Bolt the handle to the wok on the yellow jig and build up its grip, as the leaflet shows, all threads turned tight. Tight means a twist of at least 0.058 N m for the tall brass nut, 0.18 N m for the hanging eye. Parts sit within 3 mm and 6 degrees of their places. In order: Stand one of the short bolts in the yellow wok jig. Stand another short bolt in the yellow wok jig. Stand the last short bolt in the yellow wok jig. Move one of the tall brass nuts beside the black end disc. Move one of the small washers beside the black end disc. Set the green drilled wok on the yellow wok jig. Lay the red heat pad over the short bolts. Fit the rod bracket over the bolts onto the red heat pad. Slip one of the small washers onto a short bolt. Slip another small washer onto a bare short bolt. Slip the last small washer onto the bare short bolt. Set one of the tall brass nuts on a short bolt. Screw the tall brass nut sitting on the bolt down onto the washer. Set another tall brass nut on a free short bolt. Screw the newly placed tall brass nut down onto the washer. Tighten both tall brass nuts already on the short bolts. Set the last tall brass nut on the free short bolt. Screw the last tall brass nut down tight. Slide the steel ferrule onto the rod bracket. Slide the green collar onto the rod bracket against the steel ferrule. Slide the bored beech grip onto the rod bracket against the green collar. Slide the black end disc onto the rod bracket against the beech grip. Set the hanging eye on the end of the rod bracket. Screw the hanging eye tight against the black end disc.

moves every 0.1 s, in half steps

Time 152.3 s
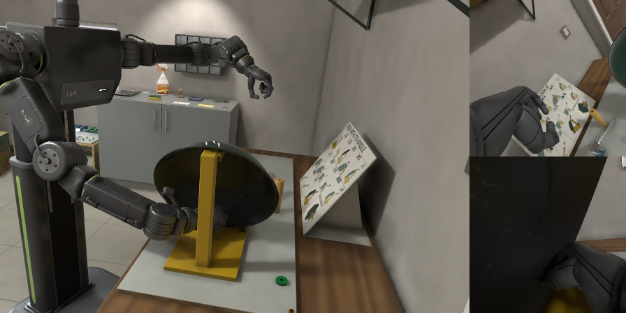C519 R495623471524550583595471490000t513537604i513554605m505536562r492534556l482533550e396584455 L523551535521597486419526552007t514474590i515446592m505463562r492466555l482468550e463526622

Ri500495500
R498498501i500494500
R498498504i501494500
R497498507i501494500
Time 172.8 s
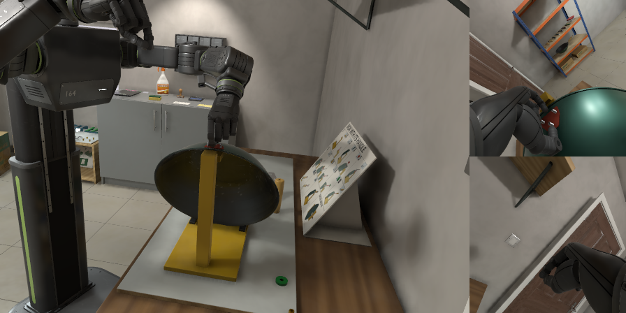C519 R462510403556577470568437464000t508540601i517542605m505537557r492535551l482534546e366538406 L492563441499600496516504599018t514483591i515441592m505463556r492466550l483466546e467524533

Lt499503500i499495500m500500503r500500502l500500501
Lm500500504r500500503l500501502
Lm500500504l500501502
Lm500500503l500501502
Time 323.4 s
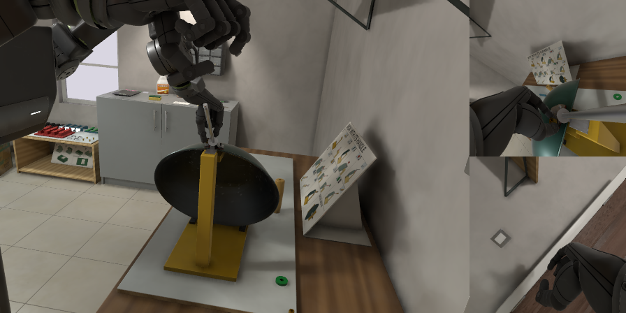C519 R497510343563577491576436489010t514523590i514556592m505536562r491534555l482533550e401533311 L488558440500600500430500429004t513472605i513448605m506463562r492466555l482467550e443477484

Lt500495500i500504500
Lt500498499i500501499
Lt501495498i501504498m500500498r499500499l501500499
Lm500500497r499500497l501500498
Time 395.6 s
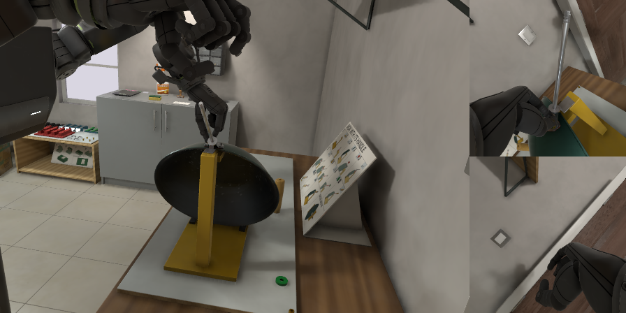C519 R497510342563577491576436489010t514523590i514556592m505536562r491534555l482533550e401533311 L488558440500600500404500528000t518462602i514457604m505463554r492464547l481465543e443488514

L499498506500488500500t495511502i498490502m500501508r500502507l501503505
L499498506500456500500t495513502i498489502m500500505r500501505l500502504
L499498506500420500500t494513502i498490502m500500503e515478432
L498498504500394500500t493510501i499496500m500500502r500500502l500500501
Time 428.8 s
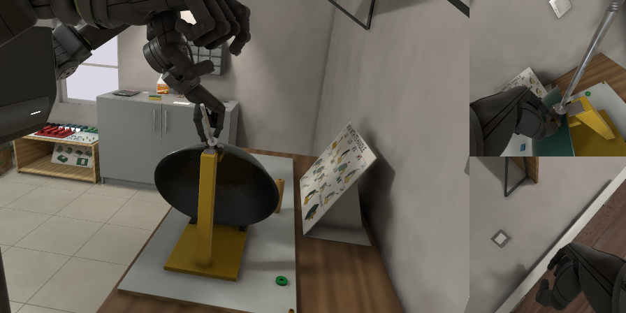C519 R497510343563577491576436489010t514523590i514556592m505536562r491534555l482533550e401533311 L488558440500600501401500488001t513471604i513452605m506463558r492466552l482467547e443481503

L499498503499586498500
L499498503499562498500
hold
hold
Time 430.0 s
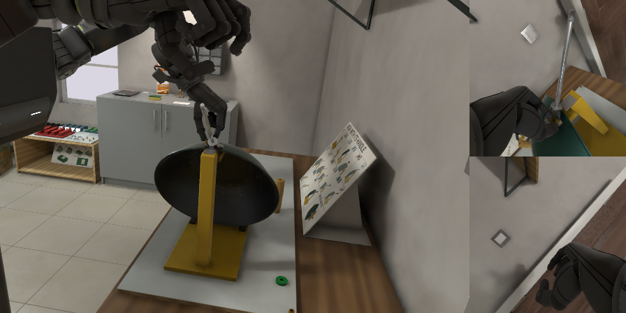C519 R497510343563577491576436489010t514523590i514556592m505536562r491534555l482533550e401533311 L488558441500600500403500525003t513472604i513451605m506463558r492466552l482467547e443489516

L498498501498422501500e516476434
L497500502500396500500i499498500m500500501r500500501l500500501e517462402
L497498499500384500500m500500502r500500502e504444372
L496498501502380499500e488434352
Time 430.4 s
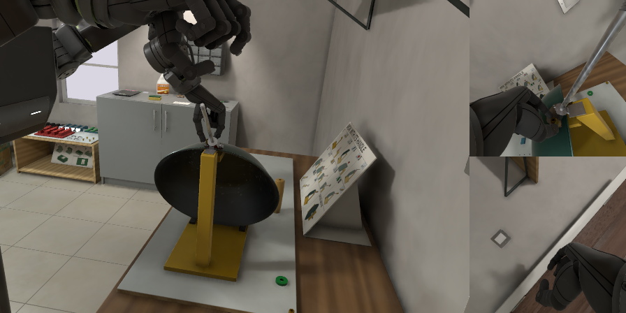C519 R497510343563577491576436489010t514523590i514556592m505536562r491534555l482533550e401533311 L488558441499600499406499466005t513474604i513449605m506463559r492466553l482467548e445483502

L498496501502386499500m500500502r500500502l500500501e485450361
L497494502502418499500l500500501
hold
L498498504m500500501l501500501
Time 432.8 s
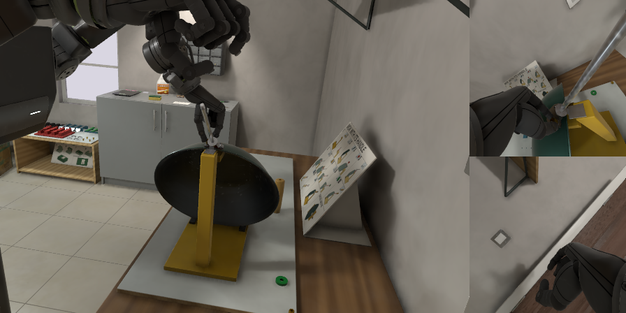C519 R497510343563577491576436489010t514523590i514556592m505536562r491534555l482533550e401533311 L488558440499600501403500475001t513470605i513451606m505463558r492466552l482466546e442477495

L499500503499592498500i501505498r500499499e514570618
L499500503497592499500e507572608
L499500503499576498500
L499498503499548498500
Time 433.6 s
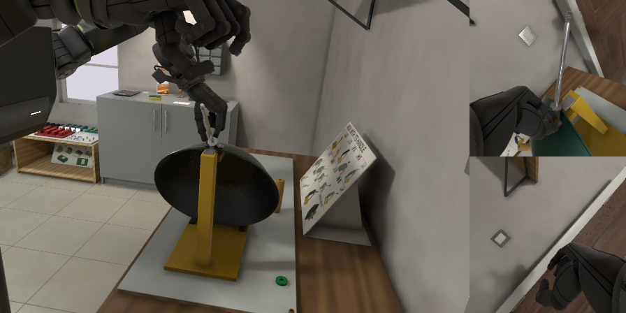C519 R497510343563577491576436489010t514523590i514556592m505536562r491534555l482533550e401533311 L488558440500600500404500529001t513471605i513452605m505463558r492465551l482466546e443489516

Lt499496499i500504499
L497500502500498500500t500499500i500501500
L498498501500496500500t500501500i500499500
L498498501500494500500t500501500i500499500
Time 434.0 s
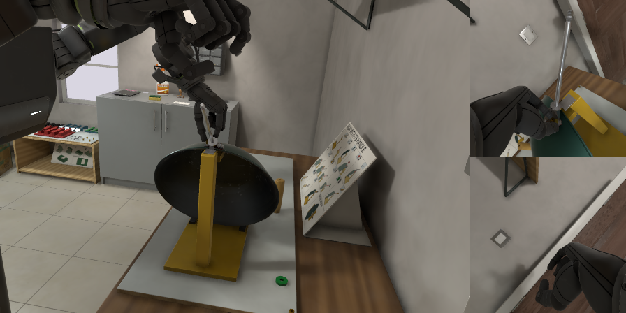C519 R497510343563577491576436489010t514523590i514556592m505536562r491534555l482533550e401533311 L488558441500600500404500527002t513472605i513451606m505463558r492465551l482466546e443489516

L498496501500488500500t500502500i500498500
L497498502500458500500t500502500i500498500
L497498502498422501500
L496500501500396500500m500500501r500500501l500500501e518468404
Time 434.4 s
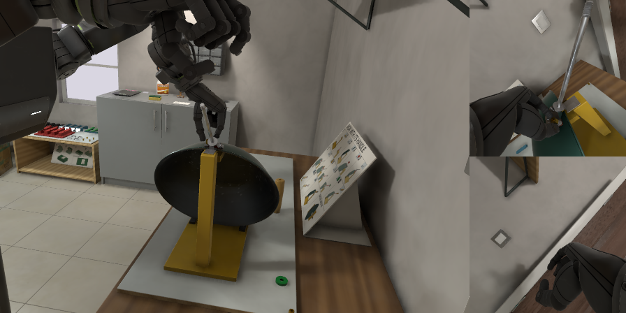C519 R497510343563577491576436489010t514523590i514556592m505536562r491534555l482533550e401533311 L488558441500600500400500507005t513474605i513449606m505463558r492465551l482466546e444487511

L497500499500384500500m500501503r500500502l500501502e504444372
L497498499502380499500e487432350
L498496501502386499500m500501503r500500502l500501502e485448361
L497494502502418499500t499499500m500500502
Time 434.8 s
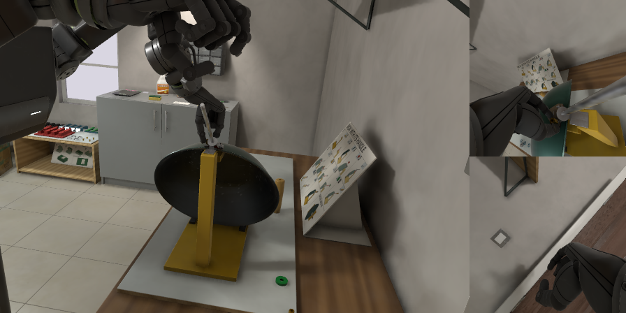C519 R497510342563577491576436488010t514523590i514556592m505536562r491534555l482533550e401533311 L488558440499600500422499438005t513474605i513449606m505464561r492465554l482467549e444478490

L497496502502456499500l500500501
Lr500501501l500500501
hold
hold
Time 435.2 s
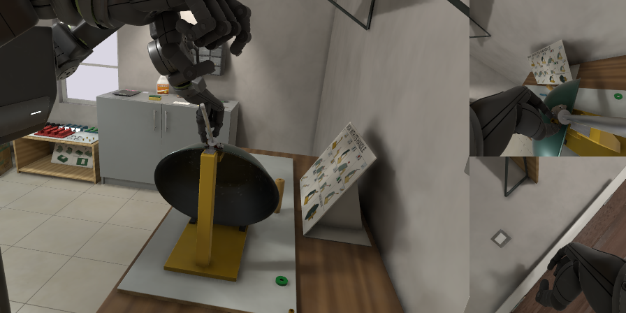C519 R497510343563577491576436489010t514523590i514556592m505536562r491534555l482533550e401533311 L488558441500600500430500429004t512473605i513449606m505464562r492466555l482467550e443477484

Lr500500501
hold
hold
hold
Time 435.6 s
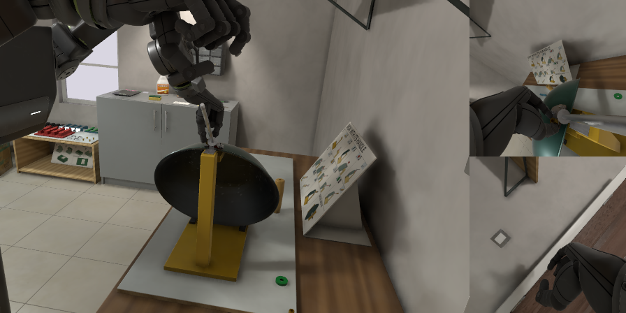C519 R497510342563577491576436489010t514523590i514556592m505536562r491534555l482533550e401533311 L488558440500600500430500429004t512473605i513449606m505464562r492466556l482467550e443477484

Lt500493499i500506500
hold
Lt500493500i500506500
Lt501496499i501505498
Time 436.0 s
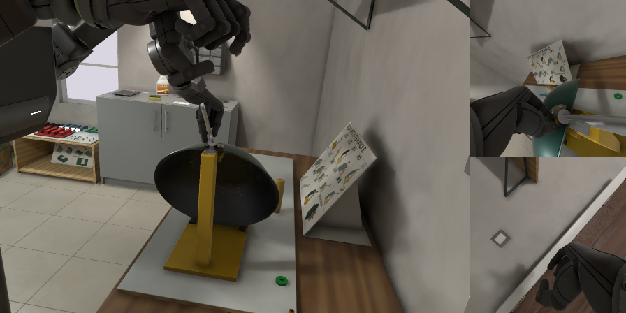C519 R497510343563577491576436489010t514523590i514556592m505536562r491534555l482533550e401533311 L488558440500600500430500429001t512470605i513451607m505464562r492466556l482467550e443477484

L499500503t501494498i501507497m500500498r500500498l500499498
Lm500500497
Li501505498r500500497
Lm500500497l500500498
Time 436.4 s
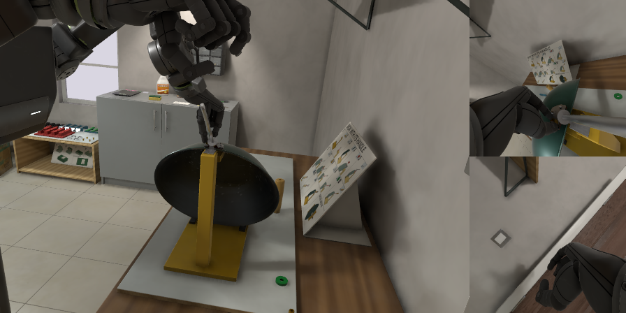C519 R497510343563577491576436489010t514523590i514556592m505536562r491534555l482533550e401533311 L488558440499600500430500429000t512471605i513452606m505463560r492466554l482466548e443477484

L497500502499516498500
L499500503499544498500r500499498
L499500503500572500500
L498500504500586500500
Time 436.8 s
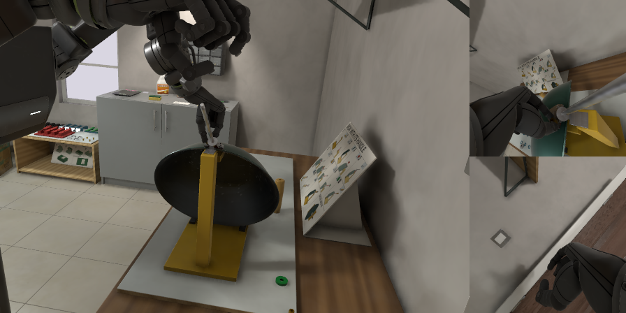C519 R497510342563577491576436489010t514523590i514556592m505536562r491534555l482533550e401533311 L488558440500600500414500450000t512470605i513452606m505463558r492465551l482467546e443477489

L498500504500592500500e502524593
L498500501500592500500e509548607
L499500503499592498500
L499500503497592499500e506570607
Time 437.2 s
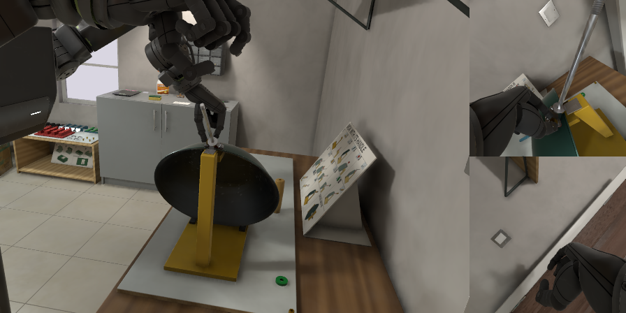C519 R497510343563577491576436489010t514523590i514556592m505536562r491534555l482533550e401533311 L488558440500600501400500502000t513470605i513452606m505463558r492465551l482467546e443482505

L498498504497576499500
L498498504499546498500
hold
hold
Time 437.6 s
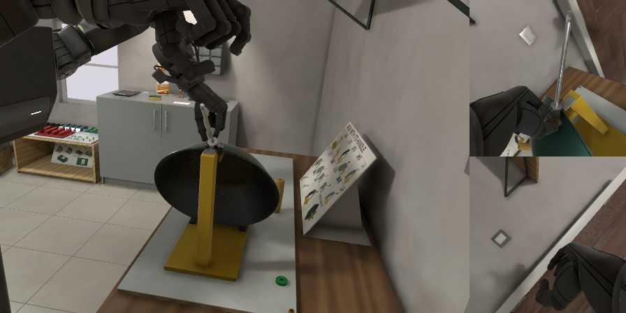C519 R497510343563577491576436489010t514523590i514556592m505536562r491534555l482533550e401533311 L488558441501600500404500528000t513470605i513451606m505463558r492465551l482467546e443489516

hold
L498500501
Lt500496499i501504499
Lt500498500i500501500
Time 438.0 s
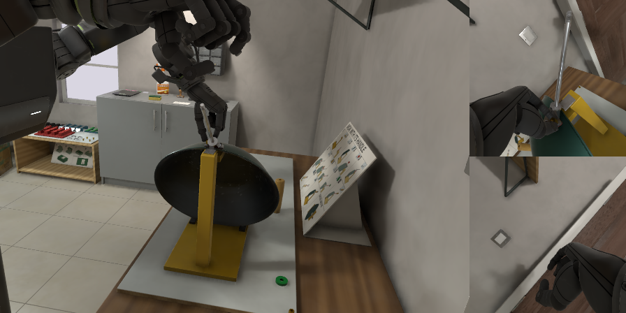C519 R497510343563577491576436489010t514523590i514556592m505536562r491534555l482533550e401533311 L488558441501600500404500528001t513470605i514451606m505463558r492465551l482467546e443489516

L498498501500496500500t500501500i500499500
Lt500501500i500499500
L498496501500488500500t500502500i500498500
L497498502500456500500t500503500i499497500
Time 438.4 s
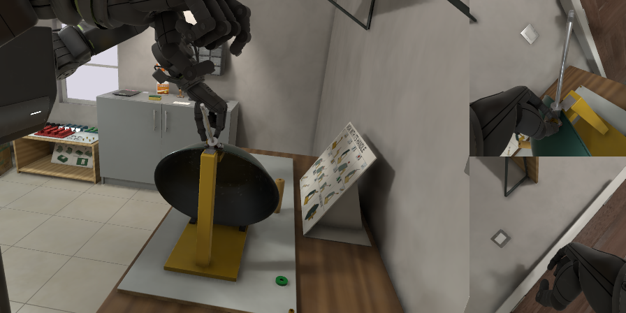C519 R497510343563577491576436489010t514523590i514556592m505536562r491534555l482533550e401533311 L488558440500600500403500524003t513473605i514450606m505463558r492465551l482467546e443489515

L497498502498420501500
L496498501500396500500m500500501r500500501l500500501e518468404
L497498499500386500500t500500499m500500502r500501502e503446375
L497498499502382499500i500500499r500501503l501501502e486432353
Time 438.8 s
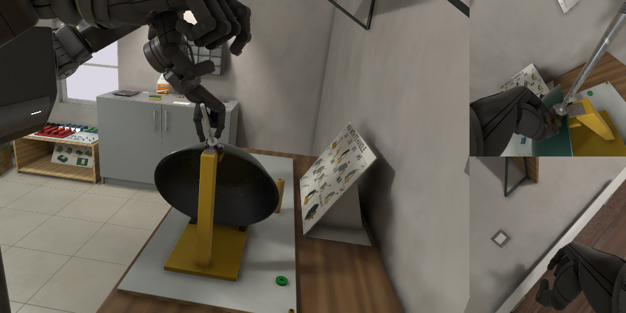C519 R497510343563577491576436489010t514523590i514556592m505536562r491534555l482533550e401533311 L488558440499600499406499467006t513474605i513447606m505463559r492466552l482467547e445484502

L498496501502386499500m500500502l501501502e485450361
L497496502502418499500t500499500m500500502l500500501
L497496502502456499500m500500502r500500502l500500501
Ll500500501
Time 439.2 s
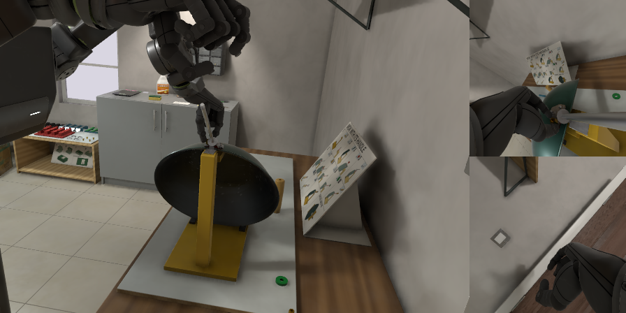C519 R497510342563577491576436488010t514523590i514556592m505536562r491534555l482533550e401533311 L488558440500600500429500429005t513473605i513448605m505463561r492466555l482467549e443477485

Lm500500501
hold
hold
hold
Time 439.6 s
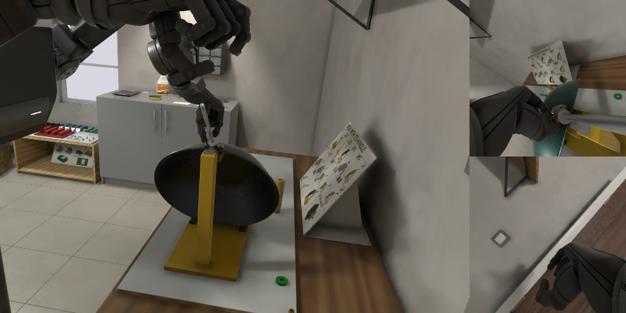C519 R497510343563577491576436489010t514523590i514556592m505536562r491534555l482533550e401533311 L488558440500600500430500429005t513473605i513448605m505464562r492466556l482468550e443477484

hold
hold
Lt500495500i500503501
L499500503
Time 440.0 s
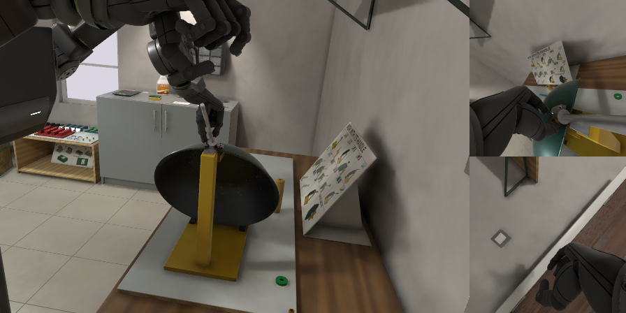C519 R497510343563577491576436489010t514523590i514556592m505536562r491534555l482533550e401533311 L488558440500600500430500429003t513471605i513449606m505464562r492466556l482468550e443477484

Lt500495500i501504500
Lt500500499i501507500
Lt500496499i500505499
Lt501491497i501509497m500500499r500500499l500499499
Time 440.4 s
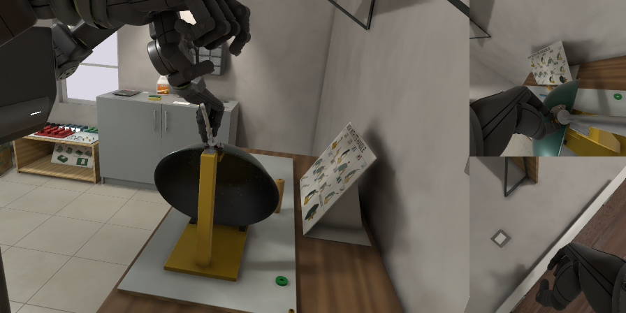C519 R497510343563577491576436489010t514523590i514556592m505536562r491534555l482533550e401533311 L488558440500600500430500429001t512471605i513451607m505463562r492466556l482468550e443477484

L498500504t501486495i502512494m500500497r500500497l501500498
Lt502484495
Lm500500497l501500498
L499502503t501490497i501507497m500500497r499500498l500500498
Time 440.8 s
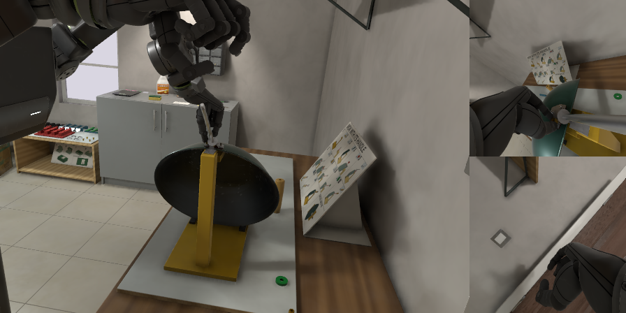C519 R497510342563577491576436489010t514523590i514556592m505536562r491534555l482533550e401533311 L488558440500600500430500429000t513469605i513452605m505463559r492466553l483467547e443477484

L499502503500516500500t501491497r499500498l500500498
L499500503500544500500i501509497m500500497r500500498l500500498
L498500504500570500500t502490497i502510497r500500498e491494554
L498500504499586498500t502489496m500500498r500500498l500499498
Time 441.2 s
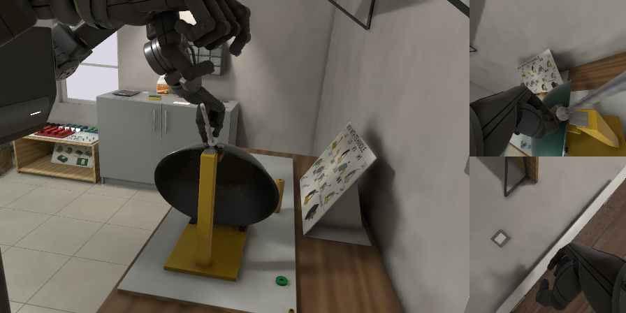C519 R497510343563577491576436489010t514523590i514556592m505536562r491534555l482533550e401533311 L488558440500600501414500450000t513470605i513452606m505463556r492466550l482467545e443477489

L498500504497592499500t502488496i502511496m500500498r500500498e503524594
L499500503498592501500t502487495i502512495m500500498r500499498e512550612
L499500503500592500500t501488496l500499499e511562610
L499500503499590498500m500499498e506570607
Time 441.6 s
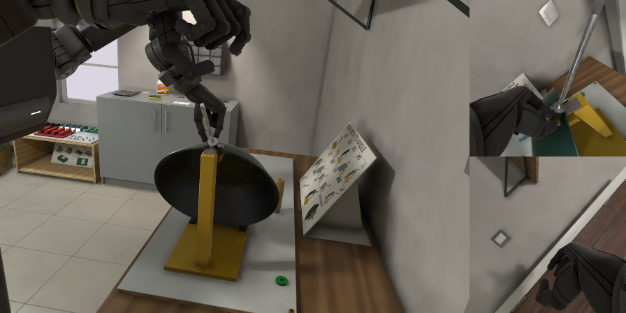C519 R497510343563577491576436489010t514523590i514556592m505536562r491534555l482533550e401533311 L488558440499600501400499495000t513469604i514451605m505463554r492466548l482466544e443482506

L499498503499574498500r500499499
L499498503499546498500
hold
hold
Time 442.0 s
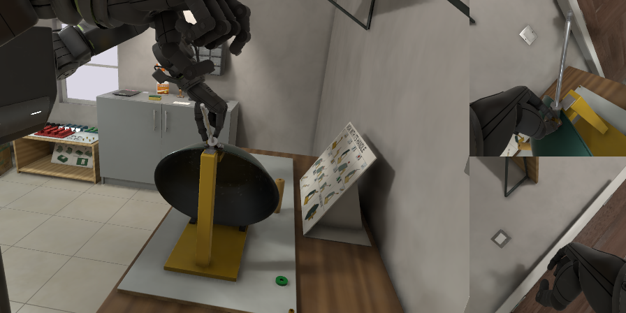C519 R497510343563577491576436489010t514523590i514556592m505536562r491534555l482533550e401533311 L488558441500600500404500528000t513469604i514452605m505462552r492465548l482465543e443489516

hold
hold
hold
Lt502491497i501509497r500499499
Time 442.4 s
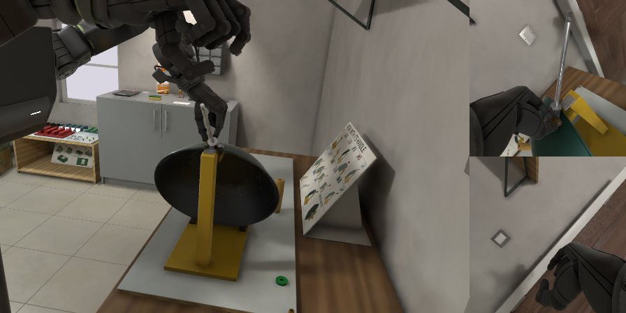C519 R497510343563577491576436489010t514523590i514556592m505536562r491534555l482533550e401533311 L488558441500600500404500528000t513469604i514452605m505462552r492465548l482465543e443489516

L498498501500498500500t500497499i500503499r500499500
L498498501500496500500t500501500i500499500r500501500
L498498501500488500500t500501500i500499500r500501500
L497498502500456500500t500502500i500498500
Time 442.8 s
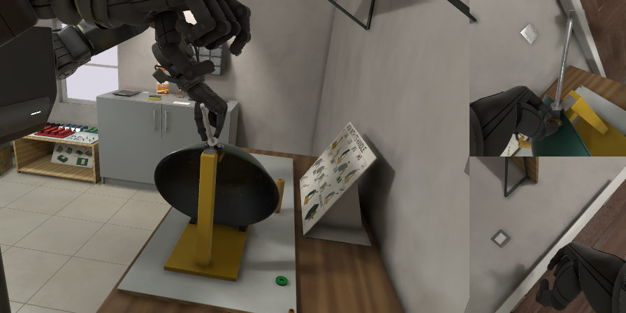C519 R497510343563577491576436489010t514523590i514556592m505536562r491534555l482533550e401533311 L488558440500600500403500526002t513471605i514450606m505462552r492465547l482465543e443489515

L497498502500420500500
L496498501500396500500e518468404
L497498499500384500500t500501500m500500502r500500501l500500501e503446375
L497498499502382499500t500501500m500501504e486432353
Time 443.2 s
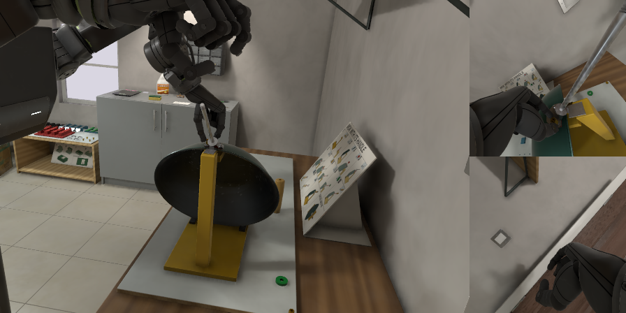C519 R497510343563577491576436489010t514523590i514556592m505536562r491534555l482533550e401533311 L488558441499600499406499466004t513473605i514449606m505462553r492465548l482465544e445484502

L497496502502386499500m500501503r500501505l500501504e486448363
L497496502502418499500i499500500m500500502
Lm500500502
Lr500500503l501501502
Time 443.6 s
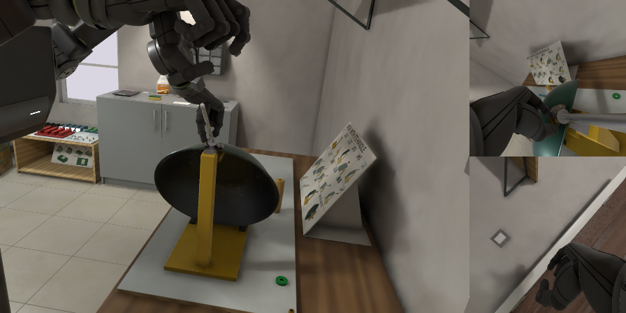C519 R497510342563577491576436488010t514523590i514556592m505536562r491534555l482533550e401533311 L488558440499600500429500429005t513473604i513448606m505463557r492466552l482467547e443477485

Lm500500502l501501502
Lm500500502
Lr500500501l500500501
Lm500500502l500500501
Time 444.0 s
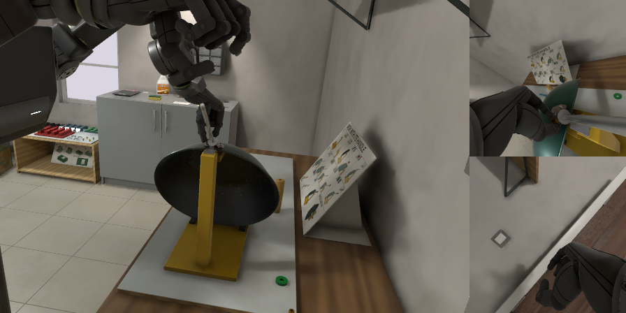C519 R497510343563577491576436489010t514523590i514556592m505536562r491534555l482533550e401533311 L488558440499600500430500429005t513473605i513448606m506463559r492466554l482467549e443477485

Lm500500502
Lr500500501
Lt500495500i501506500m500500503
hold
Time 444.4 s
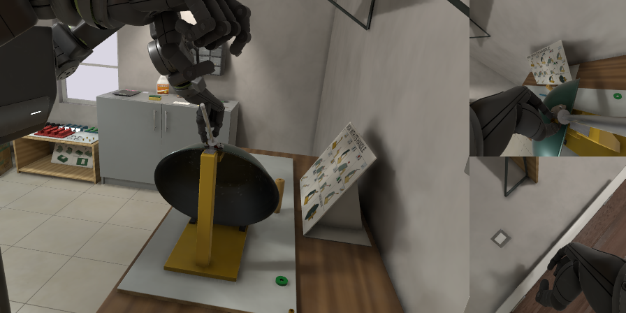C519 R497510343563577491576436489010t514523590i514556592m505536562r491534555l482533550e401533311 L488558440499600500430500429004t513472605i513449606m506463561r492466555l482467550e443477485

Lt500495500i501507500
Lt500497499i500504499
Lt500493497i501509496m500500499r499500499l500500499
Lt501488495i502513494m500500497r500500497l500500498
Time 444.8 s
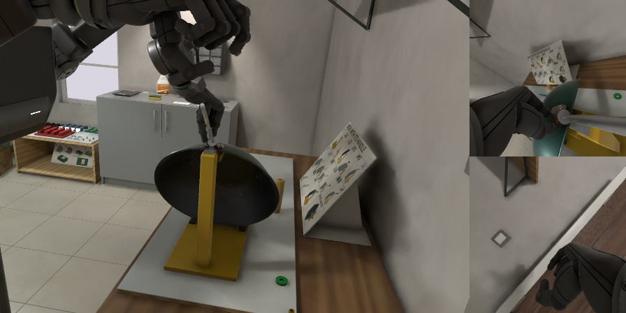C519 R497510343563577491576436489010t514523590i514556592m505536562r491534555l482533550e401533311 L488558440499600500430500429001t512471605i513453606m506463562r492466555l482467549e443477485

Lt501486495i502512494l501500498
L498502501m500500497l501500498
L498502501499516498500i502511496m500500497r500500498l501499498
L499500503499544498500t502488496r500500498l500500498
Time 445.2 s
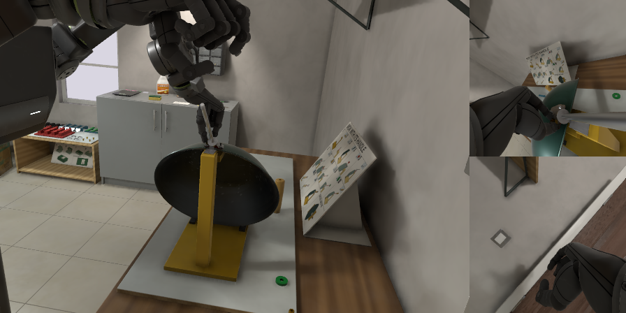C519 R497510342563577491576436489010t514523590i514556592m505536562r491534555l482533550e401533311 L488558440500600500426500432000t512470604i513453605m506463558r492466552l483467547e444477485

L498500504500570500500e489494553
L498500504500586500500i502512495m500500497r500500498l500500498
L497500502500590500500e499522589
L498500501499592498500r499500498l500499498e509546604
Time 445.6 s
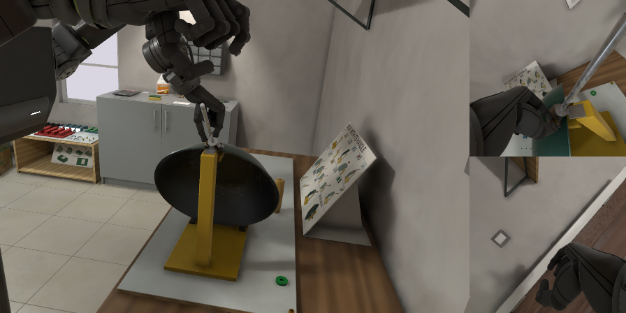C519 R497510343563577491576436489010t514523590i514556592m505536562r491534555l482533550e401533311 L488558440499600500403500475000t513470604i513453605m506463555r492466550l482467545e442477496

L499500503499592498500m500500498r499499498e510558609
L499500503499592498500e505566605
L499500503499576498500e503560584
L499500503499546498500
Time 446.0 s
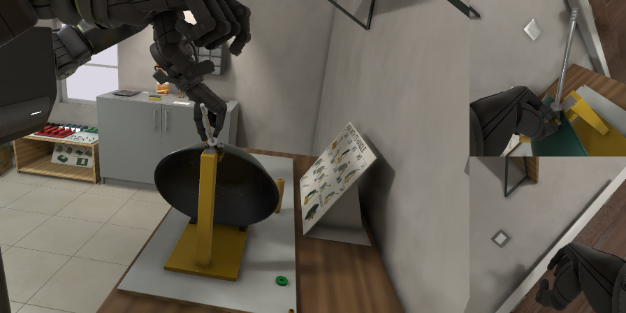C519 R497510343563577491576436489010t514523590i514556592m505536562r491534555l482533550e401533311 L488558440500600500402500520000t513470604i513453605m506463554r491466548l482466544e443487513

hold
Lm500499499r500499499l500499499
hold
hold
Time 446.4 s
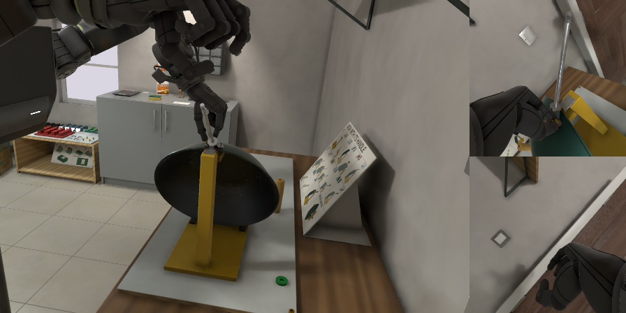C519 R497510343563577491576436489010t514523590i514556592m505536562r491534555l482533550e401533311 L488558440500600500404500528000t513470604i513453605m506462553r491465547l482465543e443489516

hold
Lt501491497i502509497
L498498501500498500500t500497499i500503499
L498498501500496500500t500501500i500499500
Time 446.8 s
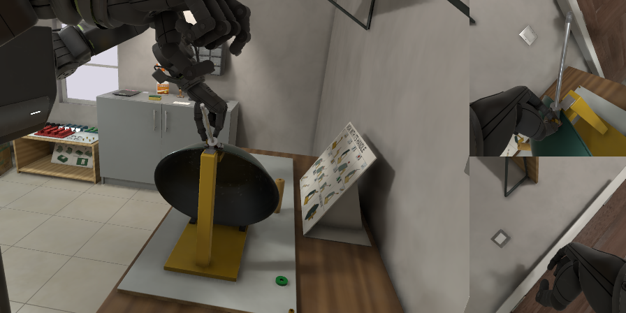C519 R497510343563577491576436489010t514523590i514556592m505536562r491534555l482533550e401533311 L488558440500600500404500528001t513471604i514452605m506462553r491465547l482465543e443489516

L498496501500488500500t500501500
L497498502500456500500t500502500i500498500
L497498502500420500500
L496498501500396500500e513458397
